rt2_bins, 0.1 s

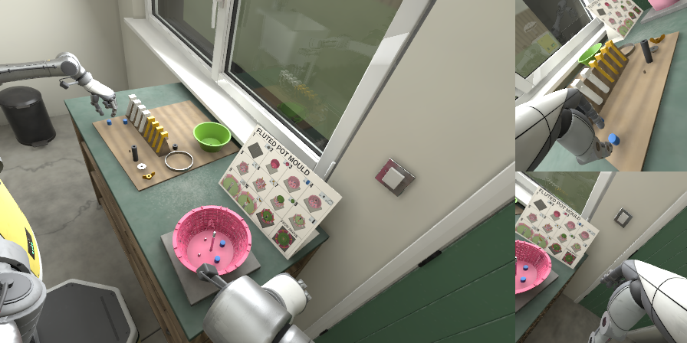R 449 -461 334, 0 0 -100, 100 0 0, 104, tips 9 -10 133, 25 112 135, 6 113 135, -11 113 131. L 472 601 66, 0 0 -100, -85 53 -1, 14, tips 15 -29 134, 17 -72 136, 7 -47 80, -11 -43 71. Base. Camera 237 -513 867, 55 46 -70, 77 -60 22

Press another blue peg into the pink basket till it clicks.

0 128 128 128 128 128 128 0 128 128 128 128 128 128 128 128 128 128 128 128 128 128 128 128 128 128 220 128 128 128 128 128 128 128 128 128 128 128 128 128 128 128
